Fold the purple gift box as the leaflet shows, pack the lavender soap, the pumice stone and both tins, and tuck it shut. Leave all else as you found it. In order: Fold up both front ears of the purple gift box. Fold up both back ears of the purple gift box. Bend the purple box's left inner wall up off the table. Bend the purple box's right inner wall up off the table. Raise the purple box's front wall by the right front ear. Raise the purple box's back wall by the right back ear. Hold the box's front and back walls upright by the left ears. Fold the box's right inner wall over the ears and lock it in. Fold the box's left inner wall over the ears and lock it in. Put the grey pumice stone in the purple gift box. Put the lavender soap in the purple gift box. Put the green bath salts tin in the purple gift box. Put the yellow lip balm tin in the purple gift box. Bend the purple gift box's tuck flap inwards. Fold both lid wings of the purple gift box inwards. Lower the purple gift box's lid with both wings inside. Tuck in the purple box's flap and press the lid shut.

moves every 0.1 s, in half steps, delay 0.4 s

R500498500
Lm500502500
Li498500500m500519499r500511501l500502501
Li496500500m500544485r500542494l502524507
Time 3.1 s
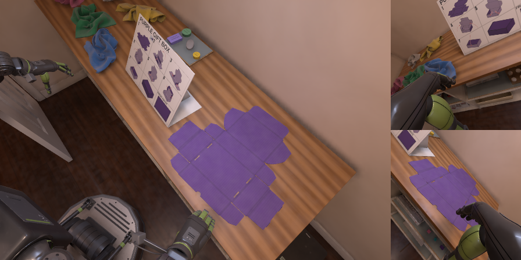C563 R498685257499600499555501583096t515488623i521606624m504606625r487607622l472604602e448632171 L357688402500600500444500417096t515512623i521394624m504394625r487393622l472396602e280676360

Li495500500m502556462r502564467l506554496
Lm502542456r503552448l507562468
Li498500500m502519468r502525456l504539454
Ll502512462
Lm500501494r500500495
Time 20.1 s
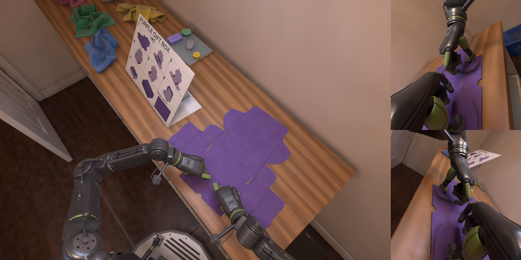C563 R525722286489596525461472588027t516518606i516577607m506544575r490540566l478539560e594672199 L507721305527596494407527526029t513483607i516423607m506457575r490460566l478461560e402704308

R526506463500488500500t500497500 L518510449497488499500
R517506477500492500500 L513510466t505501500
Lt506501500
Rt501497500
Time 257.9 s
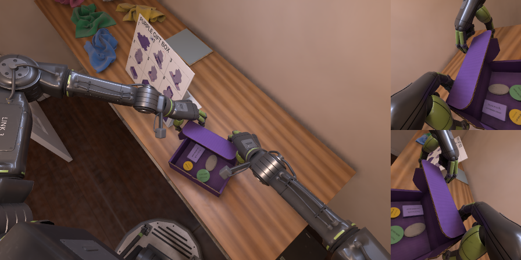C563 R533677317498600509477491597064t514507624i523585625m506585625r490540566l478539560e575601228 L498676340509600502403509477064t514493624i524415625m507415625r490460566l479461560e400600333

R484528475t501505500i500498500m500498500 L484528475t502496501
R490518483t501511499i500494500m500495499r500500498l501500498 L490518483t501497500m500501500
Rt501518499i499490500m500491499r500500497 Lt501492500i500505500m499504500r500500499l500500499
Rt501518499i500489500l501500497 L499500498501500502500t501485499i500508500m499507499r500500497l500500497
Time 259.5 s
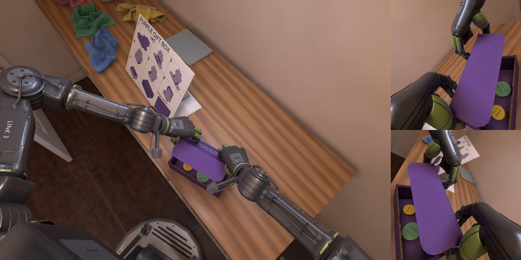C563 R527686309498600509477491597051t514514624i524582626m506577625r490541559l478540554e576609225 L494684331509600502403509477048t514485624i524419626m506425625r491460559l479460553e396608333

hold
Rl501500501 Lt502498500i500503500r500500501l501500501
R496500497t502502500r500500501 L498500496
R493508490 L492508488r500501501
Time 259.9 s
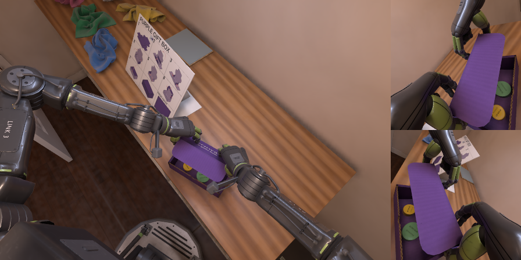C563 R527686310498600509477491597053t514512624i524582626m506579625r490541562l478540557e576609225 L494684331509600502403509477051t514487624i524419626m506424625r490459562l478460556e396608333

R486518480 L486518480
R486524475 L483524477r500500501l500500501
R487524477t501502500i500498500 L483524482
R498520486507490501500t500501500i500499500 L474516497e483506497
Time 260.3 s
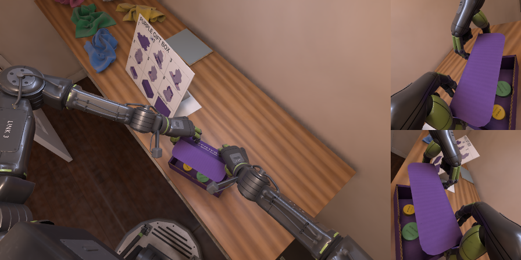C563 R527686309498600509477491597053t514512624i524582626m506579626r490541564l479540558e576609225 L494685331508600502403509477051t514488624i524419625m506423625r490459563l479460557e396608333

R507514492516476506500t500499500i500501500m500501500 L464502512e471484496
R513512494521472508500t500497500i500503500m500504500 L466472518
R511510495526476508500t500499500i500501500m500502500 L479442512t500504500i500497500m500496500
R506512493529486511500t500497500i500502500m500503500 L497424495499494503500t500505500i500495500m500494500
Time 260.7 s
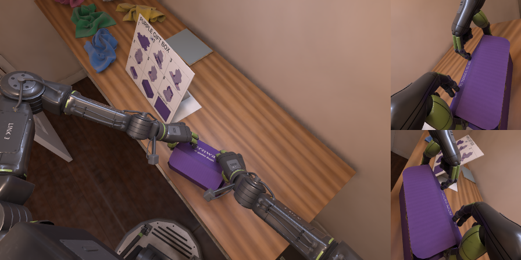C563 R525691305497599510476490597054t514511624i524583626m506579626r490541564l479540558e577615222 L491689327509600502403509477052t514488624i524418625m506423625r490459565l479460558e392613332

R504514494533496513500t500495500i500504500m500507500 L513422476497488504500t500507500i500492500m500491500r500500501l500501501
R502518495531502514500t501493500i500509500m500511500r500500501l500500501 L529444458498480505500t500506500i500493500m500491500e538474506
R502520495529506511500i501509500 L539474446497472508500t500505500
R501520497524506509500i501507500 L544492442495468509500
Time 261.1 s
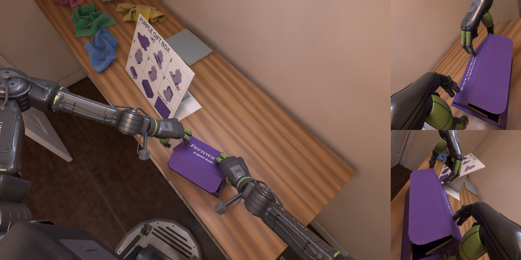C563 R526693305488596526460472587059t514509624i523585626m506581625r490541564l479540558e579621213 L485682331509600502403509476052t515487624i524420625m506422625r490459565l479460558e387604331

R505522496519504507500r500500501 L543498440495466509500
R503516496511502504500 L541502441497468508500
Ri500498500 L538512445497470508500e598506498
Rt500496500i500495500 L526532466498478505500e573518495
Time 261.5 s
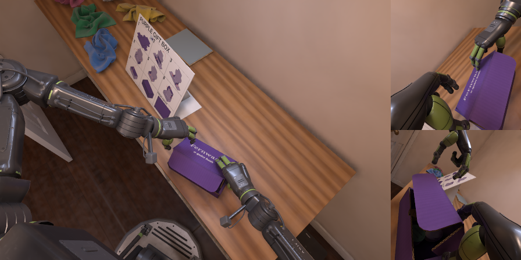C563 R526697305480587546466450579076t514503624i523596625m506591626r490541565l479540559e574642199 L491673321504600501408504460068t515494624i524412625m506412625r490459566l478461559e399602333

Rt500494500i500494500l500499501 L511546486499490503500e537530498
Ri500493500 L500536496e513526499
Rt499492500i500492501 L499510503499500498500e503506501
Rt499494500i500493501
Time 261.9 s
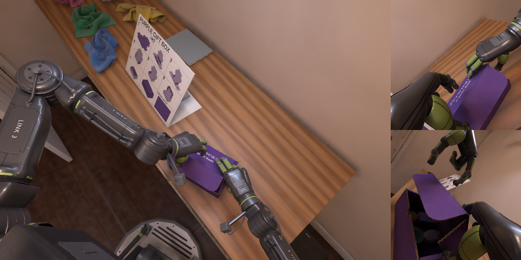C563 R526697304478583551468444577075t515506624i524599625m506592625r490541566l479540559e572645196 L500674309498600498420497440069t515495624i524412625m506411625r490459566l478461559e418604333

Rt499492500
R500516500503502501500t499493499i501493501
Rt499492499
hold
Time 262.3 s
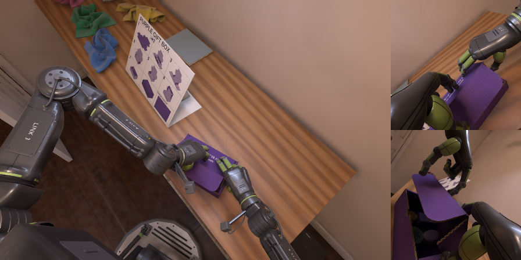C563 R526697304478583551468445577074t515506625i524597624m506592625r490541566l479539560e573644197 L500681308497600498422496438069t515495624i524412625m506411625r490459566l478461559e420608333

Rt499491499 L498496501
R498518501502500499500i500494501
Rt498491499i500493501
L497498499
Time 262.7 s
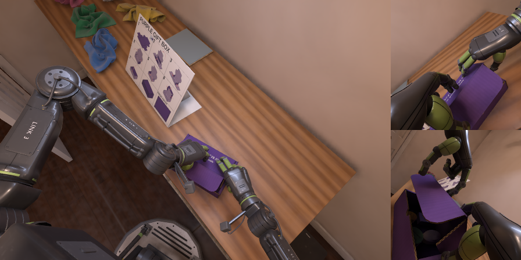C563 R526697305478583552469444577074t516504625i524594625m506592625r490541566l479539560e572645196 L501681308497600498422496438069t515495624i524412625m506411625r490459566l478461559e420608333

Rt498491499
R500518500i500494501 L496506502505500496500t500497500i500502500m500501500
Rt498490499 L495520503510500489500t500492500i500504500m500504500r500500499l501499499
Rt498490498 L493526503516500482500t500497500i500502500m500501500r500500501l501500500
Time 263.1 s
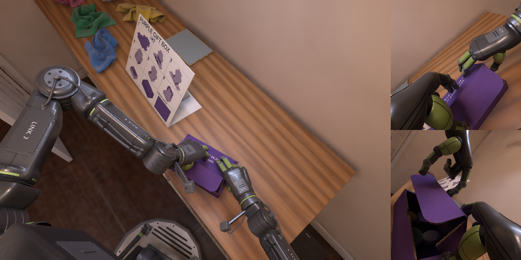C563 R526697305478583552468444577074t516503625i524593625m506592625r490541566l479539560e572645196 L501680308497600498422496438069t515495624i524412625m506411625r490459566l478461559e419607333

Rt499493499i500497500 L495522503519500475500t500491500i499505500m500505500r500500499l500500499
Rt500503500m500497500r500500499l500501499 L494516501519500475500t500499500i500501500m500501500r500500501l500500501
Rt500506500r500500497l501501498 L494512501519500475500t500494500i500504500m500504500r500500499l500500499e485540496
Rt500506500i499496500m500496499l501500497 L495510504521500475500r500500498l500500498e485538496
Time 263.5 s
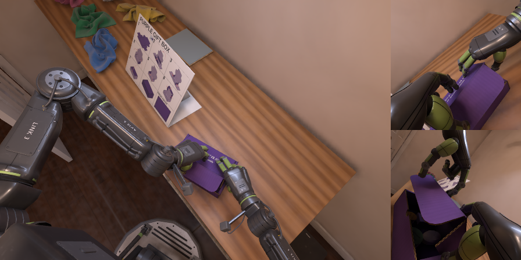C563 R526697305478583552468444576074t515503625i524593626m506592625r490541566l479539560e572645196 L500682309501600501422502438065t515492624i524413625m506413625r490459565l479461559e418610333

Rt500506500i499494500m500496499r500500497l501500497 L496510506520500473500t500493500i500505500m500504500r500500497e486540493
Rt500506500i500492500m500496499r500500497 L496510506520500473500t500491499i500505500m500505500r500500497l500499498e485544492
Rt500504500m500497500r500500497l500500498 L496508506519500475500t501490499i500506500m500505500l501499498
Rt500502501i500494501m500499501r500501498l500501498 L497508508519500475500t500494499r500499498
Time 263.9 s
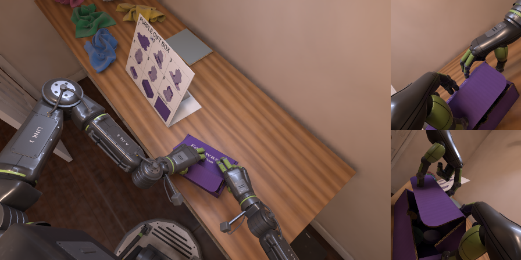C563 R526697304479583551468444577070t515506624i524594625m506590625r490541564l479539558e572645196 L500686310521596517425527440056t515487625i524417625m506416625r490460565l479461559e414621332

Rt500500501i500495501m500501501 L497508508521500475500t500495499m500503499
Rr500501501l500501500 L496506506517500479500
R497512504t500499500i500496500r500500502l500500501 L498504505508500489500
Rm500501500l500499502 L500500504503500496500r500500499l500500499
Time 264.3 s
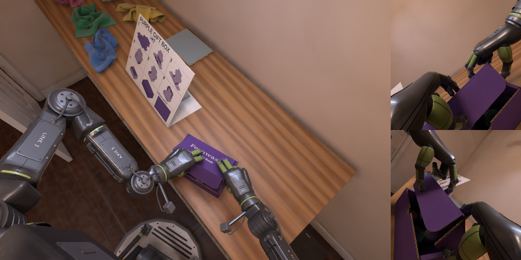C563 R527698304479583551468444577066t515508624i524593625m506586624r490541561l479539556e572645196 L500688311537588529431547445046t515482624i524422625m506421625r490460562l478460556e412628331

Rt500498500r500499502 Lt499499500r500499498l500499498
Rl500499502 Lt499506501i500498500m500499501r500499503l500500503
Rr499500502 L497504499t499500501i500501500r500501506l500501505
L493516494502500499500t499495500i500503500m500502501r500501504l500501504e501510497
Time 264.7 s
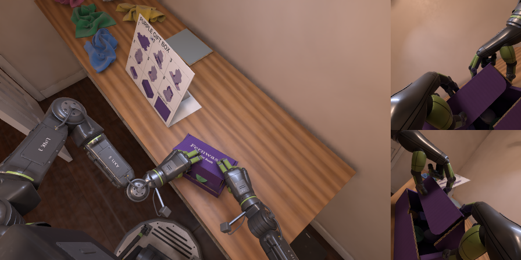C563 R526697304479583551468444577066t515508625i523593625m506586625r491541562l479540555e572645196 L500689312549578539439562451040t516479624i524424625m506424624r490459561l479460555e409635329

L489526492t500492499i500505500m500503500r500501500l500500499e504516494
L489532490501502497500t500493499r500500497e503520492
Rt500494500i500501500m500504500r500500502l501500502 L489534490500502500500t500498500i500503500m500500499r500500499l500500499
Rt501491500i500503500m500505500 L490532489494500507500t500502500i499500500m500498500r500500501l500500502
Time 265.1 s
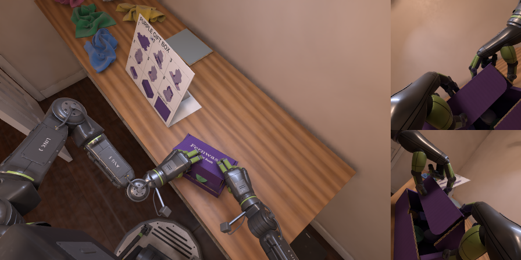C563 R526697304479583551468444577066t515508624i523593625m506587625r490540563l478539557e572645196 L500689312549578539439562451044t516482624i524424625m506423625r490459563l479460557e409635329

Rt501490500 L491524491489500514500t500504500i500498500m500497500r500500502l500500502
Rt501489499 L494512492483500521500t499505500i500497500m500496501
Rt501488499 L497504493480500527500t499502500i500499500m500498500e510468513
Rt501487499 L497500493476500529500t500503500i500498500m500497500e515462513
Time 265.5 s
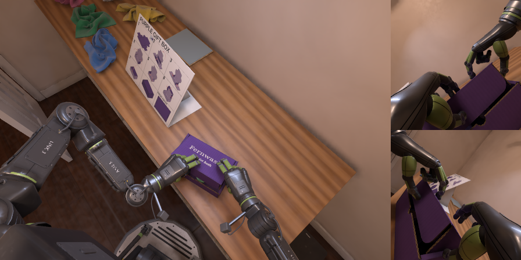C563 R526698304479583551468444577065t515509625i524590625m506589625r490541565l479539559e572645196 L498695309550578539439563452038t516478624i524424626m506425625r490459563l478460557e410640327

R502502499t501487499 L498500490476500529500t500506500i500496500m500495500r500500501e515462513
R508482494t501486499 L496502491478500528500m500495500l500501501e516464510
R515462489498502501500t501488499i500499500m500499500 L498504492478500528500i500497499m501496500
R518446481492506497500t500502500 L497506493478500528500
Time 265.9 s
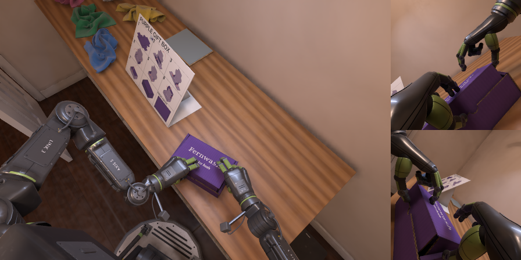C563 R526697304479583552468444576070t515507624i524592625m506592625r490541566l479539560e572645196 L496698307536589528430546445047t515482624i524420626m506421625r490459565l478460559e411634329

R514450474482508495500t499508501 L497510493478500528500l501500500
R512460470474512492500 L497518493478500528500i500501500m501501500
R513468467468514493500t499505500 L498516496481500525500i500503500m500503500e525478502
R513474465465514492500 L497510499m500504500e516484501
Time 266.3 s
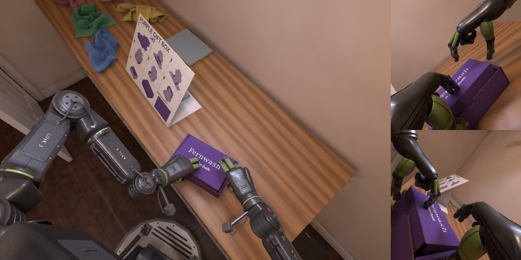C563 R528694304479583551468445577082t516494624i524592625m506592625r490541566l479539560e574641195 L496699306519597515424524440057t515487624i524416625m506416625r490459565l478461559e414629331

R512476468467514491500t500501500 L497502499
R511476466466514489500 Lm500504500
R511476466464514490500 Li500500501m500504501
R509476467465514492500
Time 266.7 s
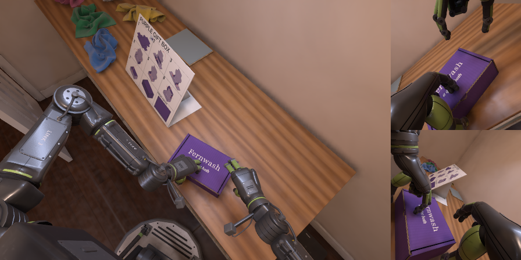C563 R533685296488593534474464590073t515502624i524591625m506591625r490541566l479539560e580621195 L495702304498600498422497438058t516488624i524417625m507414625r491459566l479461559e419623331

R507482472472510493500
R502490486
hold
hold
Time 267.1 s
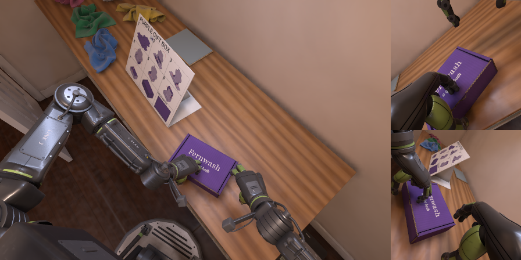C563 R536681287497600510483490598073t515503624i524591625m506591625r490541566l479539560e581612197 L495702304498600498421497438056t516488624i524418625m507416625r491459566l479461559e419622331

hold
hold
R496498502
R495498504
hold
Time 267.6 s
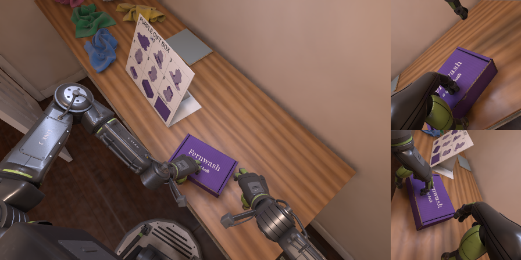C563 R538679284500600501485499599073t515503624i524591625m506591625r490541566l479539560e581611197 L495702304498600499421497438056t516488624i524418626m507417625r491459566l479461559e419622331

hold
hold
L493470499t499509500i500492500m499492500
L488440503m499490500
L475430523500504500500m500492499
